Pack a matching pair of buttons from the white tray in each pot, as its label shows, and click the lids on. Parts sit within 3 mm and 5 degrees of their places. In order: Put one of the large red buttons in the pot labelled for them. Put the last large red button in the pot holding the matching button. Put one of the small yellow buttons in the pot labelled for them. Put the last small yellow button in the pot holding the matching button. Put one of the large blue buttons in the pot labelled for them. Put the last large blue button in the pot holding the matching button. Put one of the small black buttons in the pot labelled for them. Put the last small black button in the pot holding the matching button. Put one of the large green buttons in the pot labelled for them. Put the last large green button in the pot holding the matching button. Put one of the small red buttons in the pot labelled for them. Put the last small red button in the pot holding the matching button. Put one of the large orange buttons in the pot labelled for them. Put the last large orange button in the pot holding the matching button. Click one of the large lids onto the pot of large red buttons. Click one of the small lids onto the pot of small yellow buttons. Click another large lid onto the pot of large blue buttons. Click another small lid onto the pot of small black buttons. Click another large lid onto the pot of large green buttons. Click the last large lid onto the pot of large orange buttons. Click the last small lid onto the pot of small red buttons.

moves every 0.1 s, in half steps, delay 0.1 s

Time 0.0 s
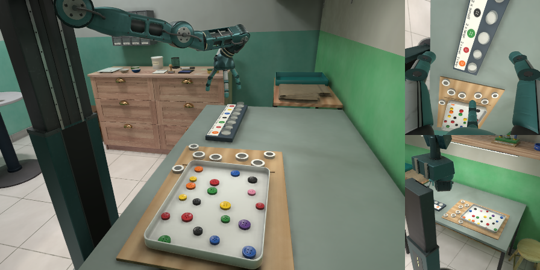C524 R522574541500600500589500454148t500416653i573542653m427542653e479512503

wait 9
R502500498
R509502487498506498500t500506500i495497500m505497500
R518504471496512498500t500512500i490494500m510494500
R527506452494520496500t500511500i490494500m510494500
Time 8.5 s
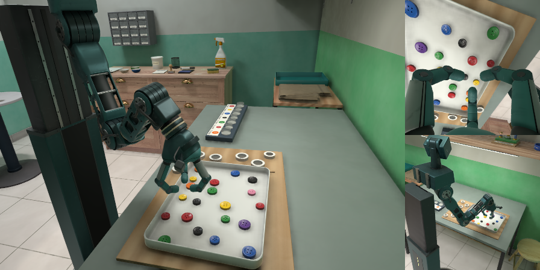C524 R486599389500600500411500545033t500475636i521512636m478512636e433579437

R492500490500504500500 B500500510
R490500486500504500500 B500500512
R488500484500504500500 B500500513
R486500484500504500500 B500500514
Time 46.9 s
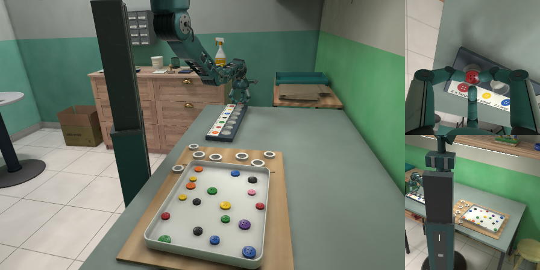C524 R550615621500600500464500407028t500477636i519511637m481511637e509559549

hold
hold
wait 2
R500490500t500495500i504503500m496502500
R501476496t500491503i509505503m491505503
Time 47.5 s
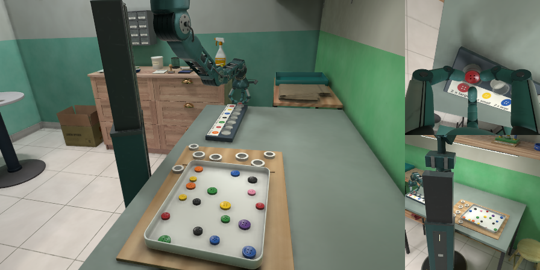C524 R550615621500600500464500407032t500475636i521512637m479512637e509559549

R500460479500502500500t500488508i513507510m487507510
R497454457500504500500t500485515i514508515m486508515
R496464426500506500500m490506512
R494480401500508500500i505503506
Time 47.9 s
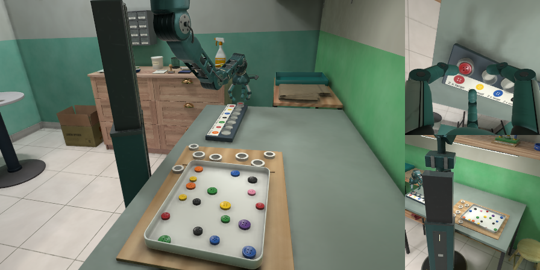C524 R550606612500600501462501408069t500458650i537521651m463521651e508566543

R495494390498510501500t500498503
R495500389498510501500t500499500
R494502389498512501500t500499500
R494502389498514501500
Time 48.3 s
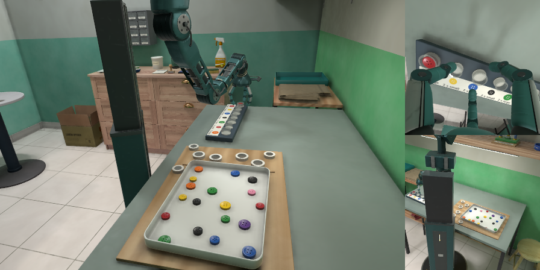C524 R549605591500600501456501410072t500456653i539522652m462522652e504575531

R494502389498518501500
R494502389498518501500
R494500389498518501500
R495500389499520503500
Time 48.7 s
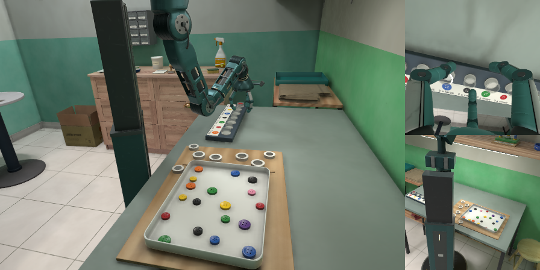C524 R548605567501600501445501417072t500455653i539522652m462522652e498583516

R494502389499522503500
R495502390498524501500
R495502390498528501500
R493502389498532501500
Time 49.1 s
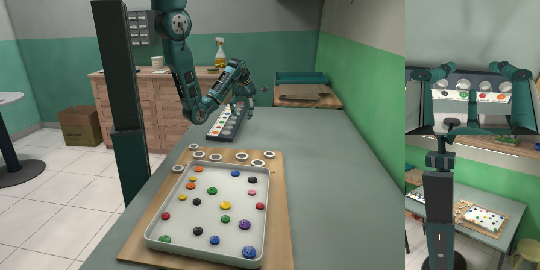C524 R546605543500600501431501427072t500455653i539522652m462522652e490587504

R493500389498532501500
R495500390498532501500
R495502390498536501500
R495502390498538501500
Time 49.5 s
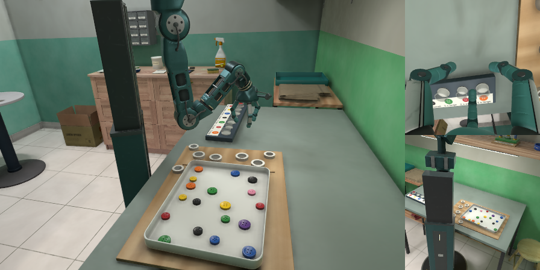C524 R545605519500600501416501446072t500455653i539522652m462522652e481589496

R497500390496538501500
R496500388496538501500
R495502389497538499500
R493502389497538499500
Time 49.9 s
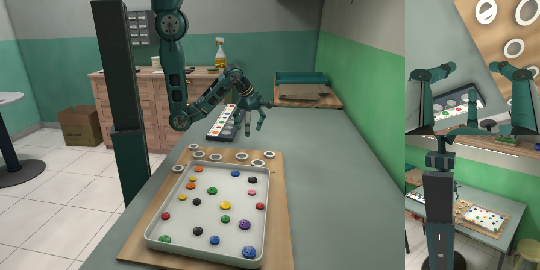C524 R543605493500600501403500476072t500455653i539522652m462522652e475589494

R486502389498538501500
R478500390498538501500
R468500393498538501500
R461500397498538501500
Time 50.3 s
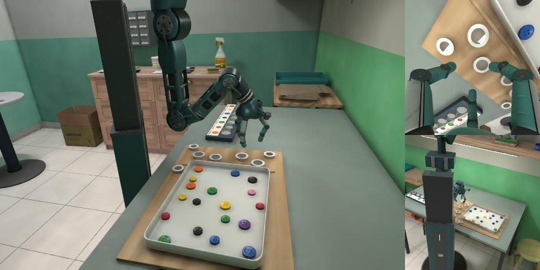C524 R539605472500600501400500501072t500455653i539522652m462522652e475589494

R452502400498538501500
R443502405498538501500
R434502410498538501500
R428500416498538501500
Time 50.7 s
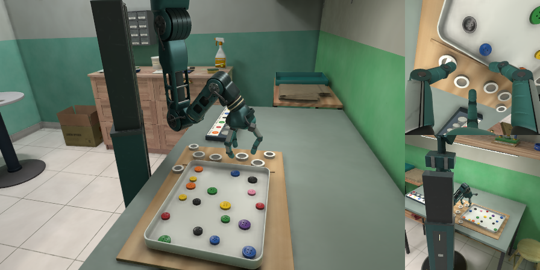C524 R528605451501600501404500529072t500455653i539522652m462522652e475589493

R422500424499536503500
R414502433499534503500
R411508450499534503500
R414514472499532503500
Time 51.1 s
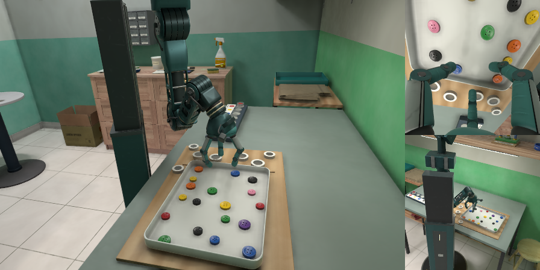C524 R510606436501600501415500553072t500455653i539522652m462522652e475589493

R431524492498530501500
R451532505498526501500
R475532506499516503500
R490524503499508503500
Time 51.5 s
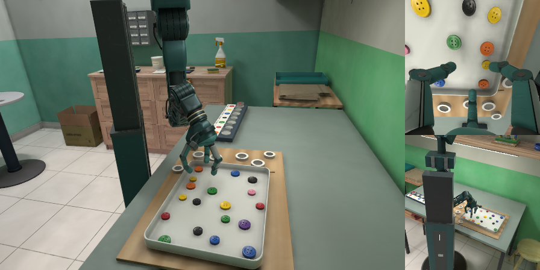C524 R496612435500600500428500570072t500456653i539522652m462522652e473589502

R497512499
R499504498
hold
hold
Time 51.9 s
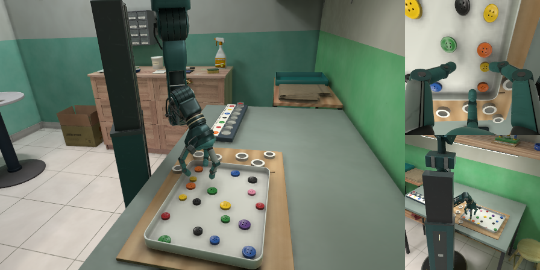C524 R496613435500600500429500571072t500456653i539522652m462522652e473588504

hold
hold
hold
R500508500
R500514500
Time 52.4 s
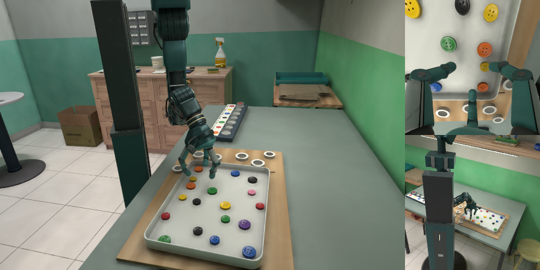C524 R496613435500600500429500571072t500456653i539522652m462522652e473588504

R500520500
R500522500
R500518500
R500510500
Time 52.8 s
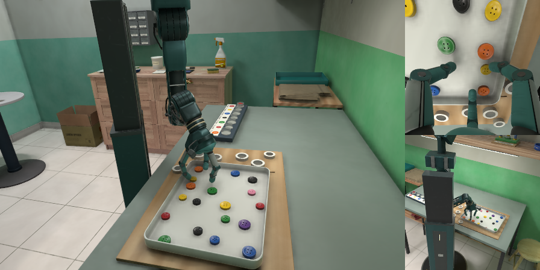C524 R496617435500600500429500571072t500456653i539522652m462522652e472588506

R500504500
R501502502
R504500505
R509500510
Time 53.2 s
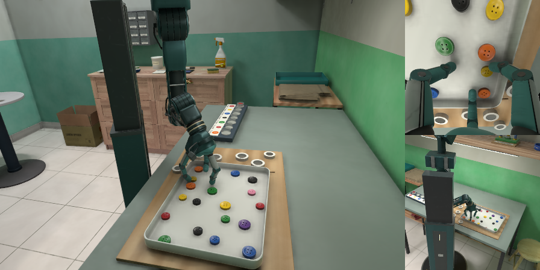C524 R496619435500600500429500571072t500456653i539522652m462522652e472588507

R509500510
R509500508
R506496505
R501492502
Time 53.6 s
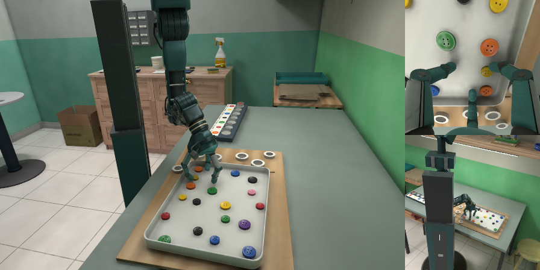C524 R498619437500600500429500571072t500456653i539522652m462522652e471588508

R500494500
hold
hold
hold
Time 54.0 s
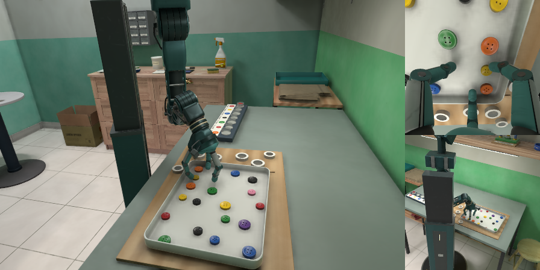C524 R498618437500600500429500571072t500456653i539522652m462522652e471588508

R500498500t500505493i495497493m505497493
R500496500500498500500t500510488i490494485m510494485
R498492501500492500500t500512485i490494485m510494485
R496490499500484500500t500511490i491495491m509495491
R489492499500476500500t500507495i491495497m509495497
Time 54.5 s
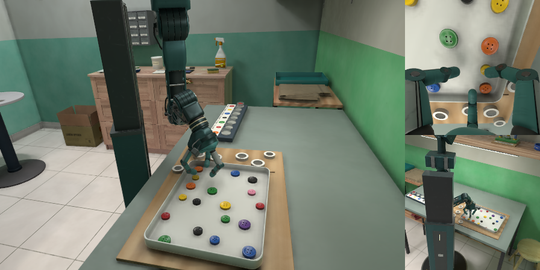C524 R498617437500600500426500568048t500467639i528516638m472516638e471588507

R484494501500472500500i494497499m506497499
R480496502500470500500t500503499i495497499m505497499
R479498500500468500500t500505500i497498500m503498500
R481500500500468500500t500506500
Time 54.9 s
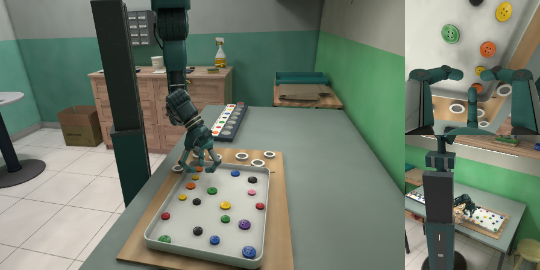C524 R494615437500600499414500550033t500473636i521512636m479512637e473588505

R485500500502470499500t500499499i496497498m504497498
R488500502503474501500t500501500i499499500m501500500
R490500501500478500500t500500499i498499499m502499499
R494500500500486500500t500504499i496498498m504498498
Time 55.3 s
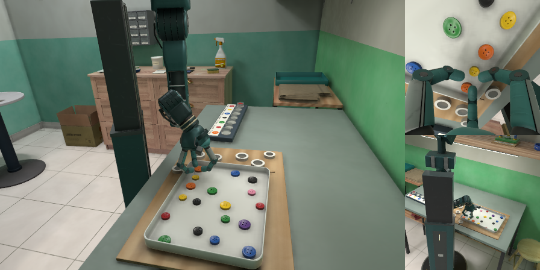C524 R491615437500600500405500531027t500476636i518510636m482510636e475589502

R496500501500492500500t500501500i501500500m499500500
R498500501t500501501i502501501m498501501
hold
hold
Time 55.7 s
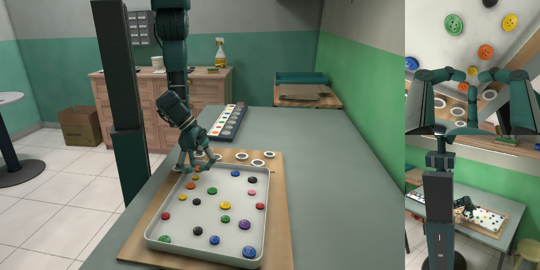C524 R490615438500600500403500525026t500478636i518510636m482510636e475589501

hold
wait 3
R500508500
R500516500
R500526500
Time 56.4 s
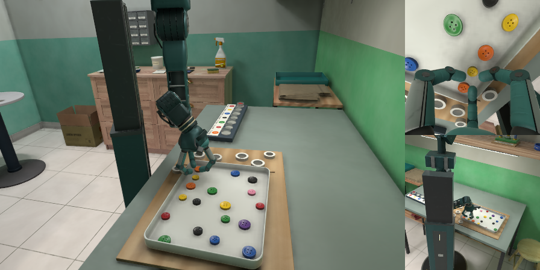C524 R490617437500600500403500526027t500478637i519511636m481511636e475589501

R500534500
R499528498
R500518500
hold
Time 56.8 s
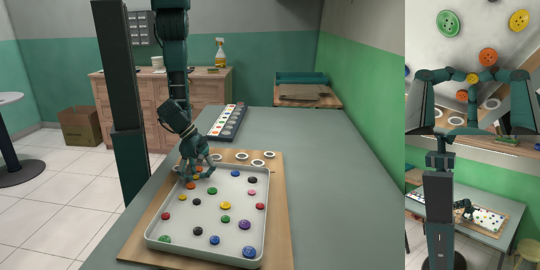C524 R490623437500600500403500526027t500478637i519511636m481511636e475588504

R500502500
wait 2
Rt500503500i498499500m502499500
Rt500505500i496498500m504498500
Rt500505500
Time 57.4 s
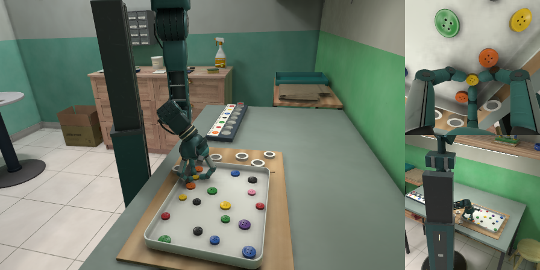C524 R490623437500600500403500526023t500480637i517510636m483510636e475588504

Rt500504500i496498500m504498500
Rt500499500i499500500m501500500
Rt500502498i496498497m504498497
Ri495497496m505497496
Rt500503498i495497497m505497497
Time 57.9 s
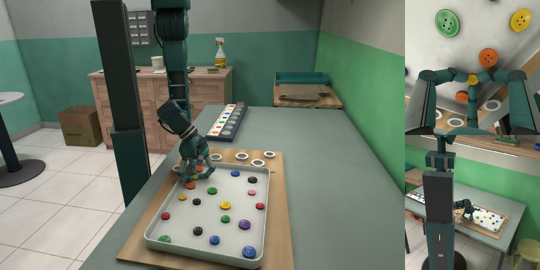C524 R490623437500600500403500526019t500482636i515509636m485509636e475588504

Rt500504498
Ri494497497m506497497
Rt500505497i493496496
Rt500506497m507496496
R500498500t500506496i492495495m508496495
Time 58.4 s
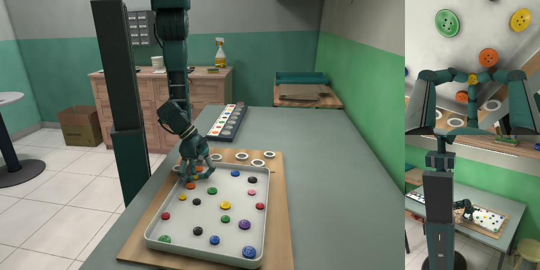C524 R490623437500600500403500526019t500482636i515509636m485509636e475588504

R500494500
R500486500t500507496i491495494m509495494
R500474500
R505454496500496500500
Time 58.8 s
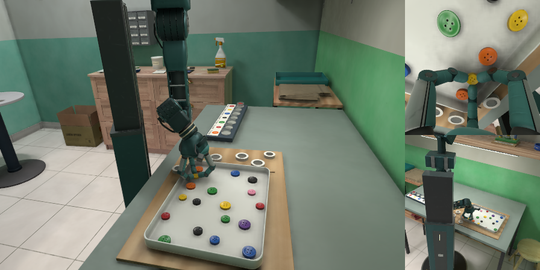C524 R490621437500600500403500526019t500482636i515509637m485509636e475588503

R517438493501492502500
R548446487501486502500
R581464483502480499500
R597482508502478499500
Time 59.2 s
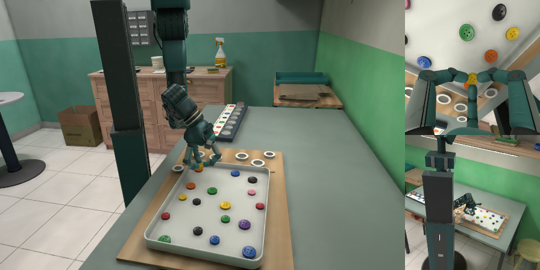C524 R498610435499600500402499518019t500482637i515509637m485509636e475589495

R598494539499478498500
R593500563499476498500
R584500574501474497500
R576500581501474497500
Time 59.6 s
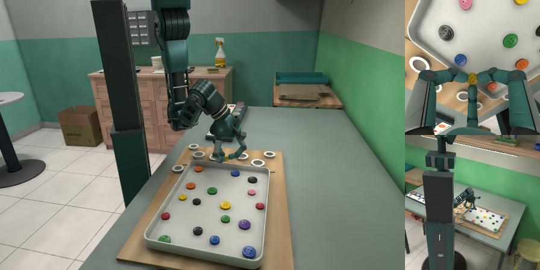C524 R518608444499600500400499500019t500482637i515509637m485509636e476589491

R570502583501474497500
R563502589502474499500
R555502596500476500500
R546500601499476498500
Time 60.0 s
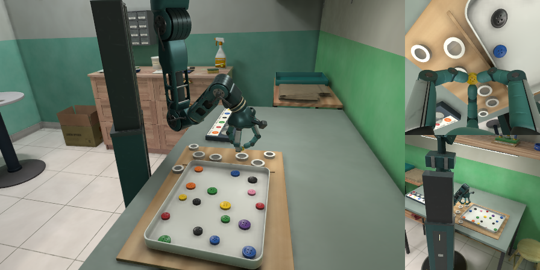C524 R534608465499600499402499479019t500482637i515509637m485509636e475589494

R535500606501474497500
R525502607502476499500
R517502608502478499500
R511502610502478499500
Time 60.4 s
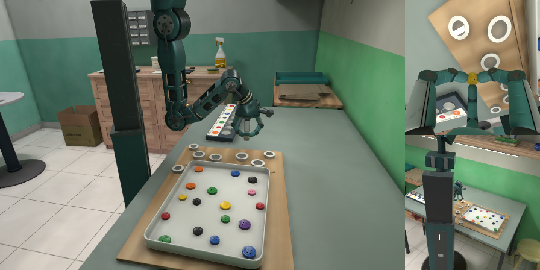C524 R540608485499600499407499464019t500482637i515509637m485509636e473589495

R507500609502478499500
R503500610502476499500
R504502612502474499500
R506502611502472499500
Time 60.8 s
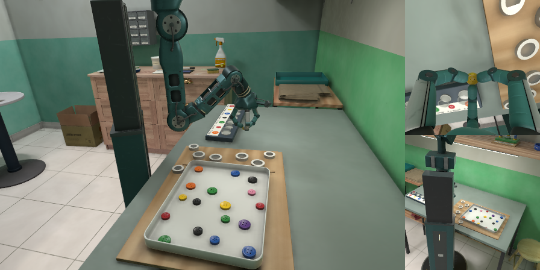C524 R542608509500600499415499448019t500482637i515509637m485509636e473589494

R505500610502472499500
R505500610502474499500
R505502610502474499500
R505502610502472499500
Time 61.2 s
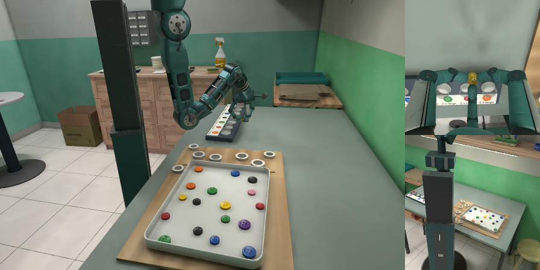C524 R543608533500600499427499432019t500482637i515509637m485509636e481589497

R507500609502474499500
R507500609502476499500
R505500610503476501500
R505500610503478501500
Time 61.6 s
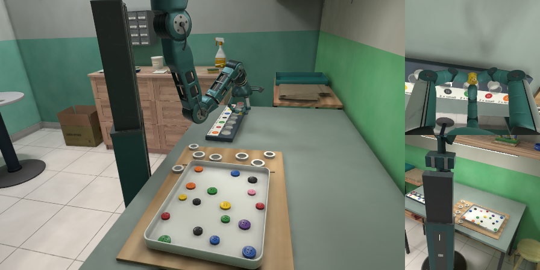C524 R544608557500600499442500419019t500482637i515509637m485509636e490587506

R507500609502482499500
R507500609502484499500
R507500609502484499500
R506500605502484499500
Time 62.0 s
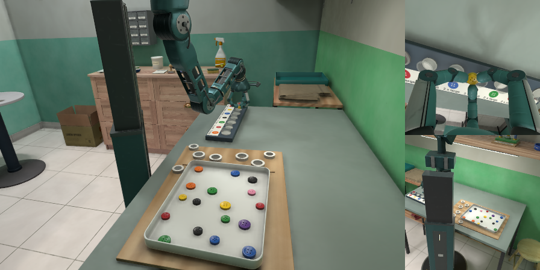C524 R545608581500600500453499412019t500482637i515509637m485509636e498582520

R505502597502486499500
R505506578502490499500
R504508560502492499500
R504508539
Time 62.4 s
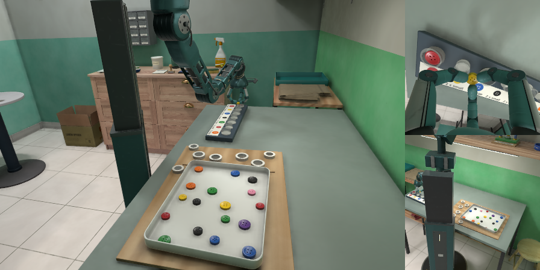C524 R546609601500600500462499407019t500482637i515509637m485509636e503574533

R504508520502498499500
R502506508500498500500
hold
R500500500
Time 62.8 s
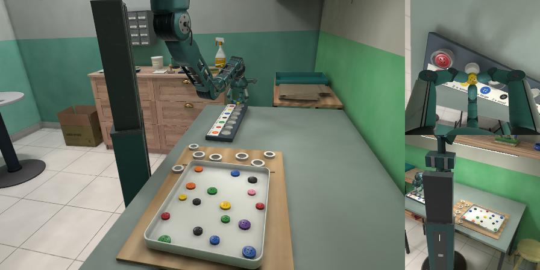C524 R546610605500600500464499407019t500482637i515509637m485509636e504571537

hold
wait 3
R500506500
R500514500
R500518500
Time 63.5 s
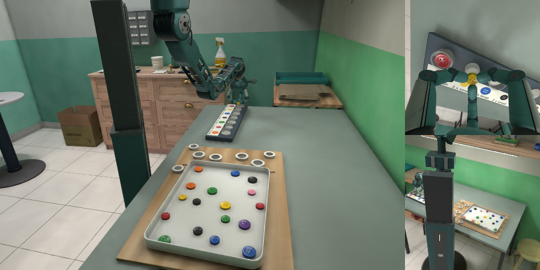C524 R546611605500600500464500407019t500482637i515509637m485509636e504572537

R500520500
R498516501
R498510501
R500504500
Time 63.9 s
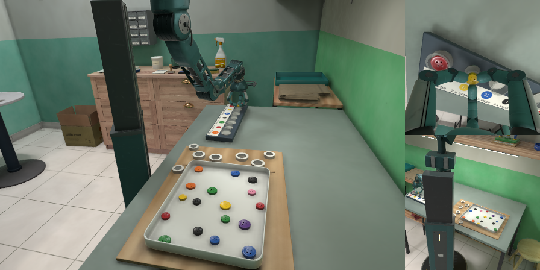C524 R546615605500600500464500407019t500482637i515509637m485509636e503572536

hold
hold
Rt500504498i496497498m504497498
Rt500499500i499500500m501500500
Ri501500500m499500500
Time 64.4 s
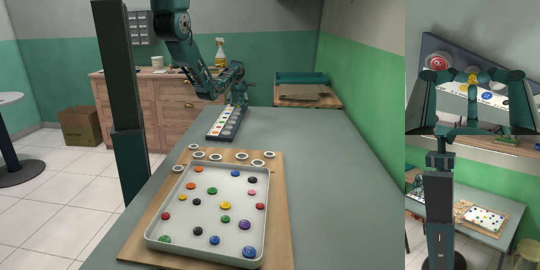C524 R546615605500600500464500407019t500482637i515509637m485509637e503572536

Rt500498500i502501500m498501500
Rt500497500i503502500m497502500
Rt500497500
hold
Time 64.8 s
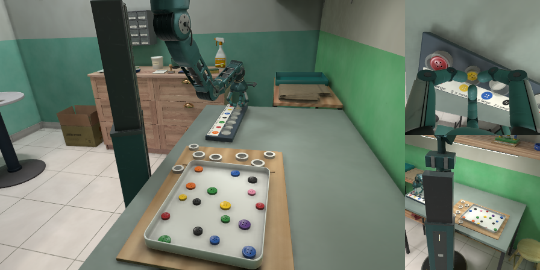C524 R546615605500600500464500407023t500480637i517510637m483510637e503572536

hold
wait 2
R500490500t500495500i504502500m496503500
R499476496t500489501i509505500m491505500
R500460479500504500500t500487504i513508506m487508506
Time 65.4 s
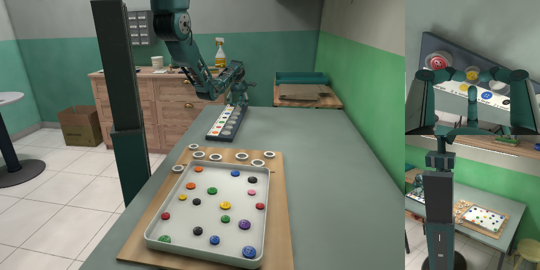C524 R546615605500600500464500407027t500478637i519511637m481511637e503572536

R500452454500508500500t500485511i515509513m488507511
R499464423500510500500t500487514i513507514m490506513
R497482398500512500500
R496494388500514500500m495503505
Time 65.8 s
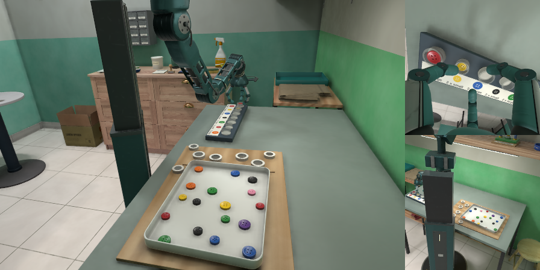C524 R546606596500600500460500409063t500460647i536521648m467519647e502575531

R498498385498516501500t500498502m497502503
R498500385498520501500t500499500i500500501
R496502388498522501500
R496502388498522501500
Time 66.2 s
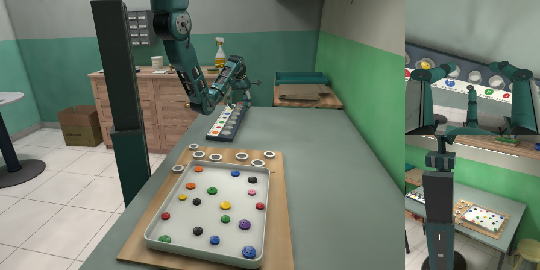C524 R545605571500600501449501414072t500455653i539522652m461522652e497583516

R498502385498522501500
R498502385498524501500
R498500387498526501500
R498500387498526501500
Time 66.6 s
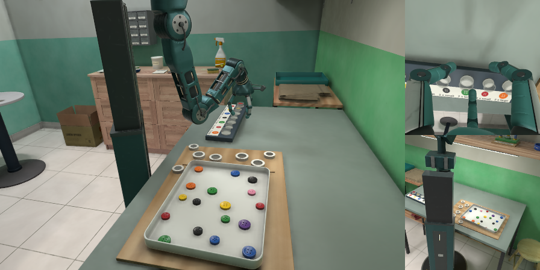C524 R544605547500600501435501424072t500455652i539522653m461522653e489587504

R498502387498526501500
R498502387498528501500
R498500387498528501500
R498500387498526501500
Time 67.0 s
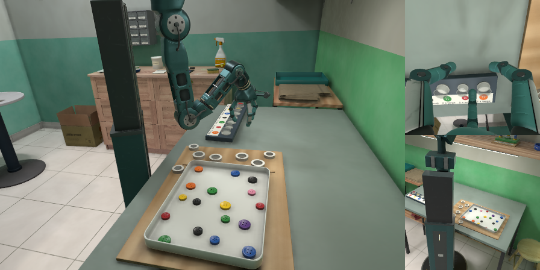C524 R544605520500600501419501441072t500455652i539522653m461522653e479589495

R498500387498526501500
R498502387498526501500
R498502387497526499500
R492500387498528501500
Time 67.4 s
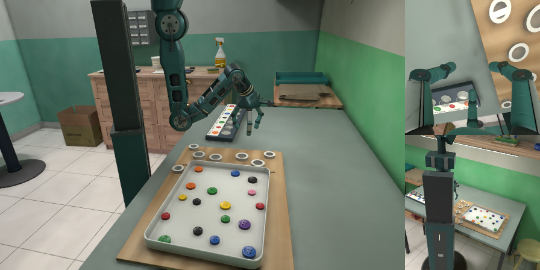C524 R543605495500600501409501458072t500455652i539522653m461522653e476589494

R486500387498528501500
R478500390498526501500
R468500393498526501500
R457500396498526501500
